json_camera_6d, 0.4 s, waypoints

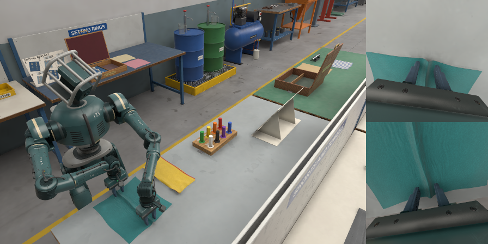R -350 381 1372, 2 84 54, -68 41 -61, 36. L -158 472 1221, 3 84 54, -69 41 -60, 36. Base. Camera 1889, -3 -84 -54
{"right": {"position": [-0.350, 0.381, 1.372], "rotation": [0.730, 0.358, -0.582, -0.683, 0.407, -0.606], "gripper": 0.036}, "left": {"position": [-0.158, 0.472, 1.221], "rotation": [0.727, 0.354, -0.588, -0.686, 0.413, -0.599], "gripper": 0.036}, "base": [0.000, 0.000, 0.000]}

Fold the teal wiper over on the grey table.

{"right": {"position": [-0.351, 0.384, 1.373], "rotation": [0.730, 0.363, -0.578, -0.683, 0.400, -0.611], "gripper": 0.027}, "left": {"position": [-0.158, 0.475, 1.223], "rotation": [0.727, 0.355, -0.588, -0.686, 0.415, -0.597], "gripper": 0.027}, "base": [0.000, 0.000, 0.000]}
